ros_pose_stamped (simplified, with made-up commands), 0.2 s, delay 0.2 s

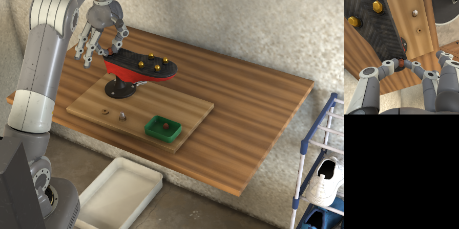R 673 -48 192, 0 0 -100, -68 73 0, 10, tips 0 -19 175, 30 96 176, 0 14 176, -30 99 175. Camera -824 -575 1211, 75 16 -64, 19 -98 -3
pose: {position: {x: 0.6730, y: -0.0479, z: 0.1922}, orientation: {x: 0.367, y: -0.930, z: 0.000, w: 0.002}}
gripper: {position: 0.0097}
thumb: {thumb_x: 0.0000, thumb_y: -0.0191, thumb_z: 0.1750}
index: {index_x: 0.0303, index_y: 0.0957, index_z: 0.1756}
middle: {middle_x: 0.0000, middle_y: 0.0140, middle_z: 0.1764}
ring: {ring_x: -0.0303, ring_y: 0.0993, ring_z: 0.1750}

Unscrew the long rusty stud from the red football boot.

pose: {position: {x: 0.6736, y: -0.0491, z: 0.1986}, orientation: {x: 0.364, y: -0.932, z: 0.001, w: 0.002}}
gripper: {position: 0.0000}
thumb: {thumb_x: 0.0000, thumb_y: 0.0029, thumb_z: 0.1650}
index: {index_x: 0.0303, index_y: 0.0955, index_z: 0.1758}
middle: {middle_x: 0.0000, middle_y: -0.0179, middle_z: 0.1595}
ring: {ring_x: -0.0303, ring_y: 0.0990, ring_z: 0.1751}
